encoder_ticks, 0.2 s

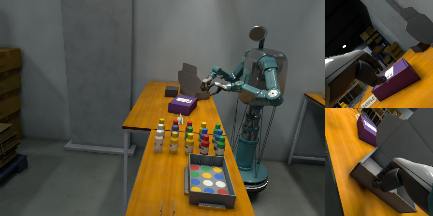R joints 18 33 -28 124 31 -73 11, 431 -144 61, 9 6 -99, 84 54 11, 0, tips 15 37 124, 21 49 125, 4 51 125. L joints -4 59 -27 141 -27 -49 74, 432 234 151, 66 -9 -75, -74 11 -67, 18, tips 15 -30 125, 21 -63 125, 4 -63 125. Torso joints 376. Base. Camera 666 2052 658, 6 -94 -34, -99 -9 6
2249,2420,1731,3458,2401,1223,2168,0,15,37,124,21,49,125,4,51,125,2003,2720,1746,3650,1741,1496,2889,18,15,-30,125,21,-63,125,4,-63,125,376,0,0,2048

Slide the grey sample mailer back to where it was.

2252,2372,1686,3478,2335,1189,2202,0,16,56,117,20,37,119,4,47,122,2003,2720,1746,3650,1740,1496,2889,18,15,-30,124,21,-63,125,4,-63,125,376,0,0,2048
